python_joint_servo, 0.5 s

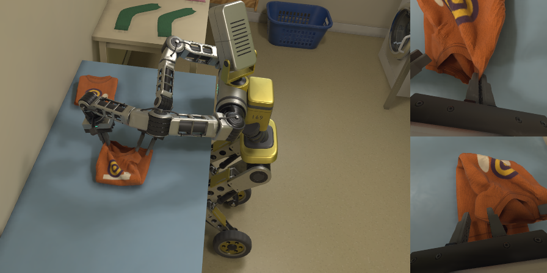R joints 108 -12 -107 88 -103 40 16, 389 252 53, 30 58 -76, 93 1 38, 34. L joints 107 25 -117 51 119 -99 108, 537 245 69, -26 2 -97, 96 -6 -26, 4. Torso joints 241. Base. Camera 179 1479 1368, -2 -72 -70, -99 -7 10
right.servo_j([1.885, -0.205, -1.864, 1.537, -1.800, 0.691, 0.280])
right.gripper.move(0.034)
left.servo_j([1.871, 0.433, -2.048, 0.898, 2.082, -1.733, 1.891])
left.gripper.move(0.004)
torso.move(0.241)
base.move(0.000, 0.000, 0.000)

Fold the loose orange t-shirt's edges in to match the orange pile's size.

right.servo_j([1.856, -0.251, -1.898, 1.467, -1.798, 0.654, 0.259])
left.servo_j([1.872, 0.433, -2.048, 0.896, 2.083, -1.735, 1.890])
left.gripper.move(0.003)
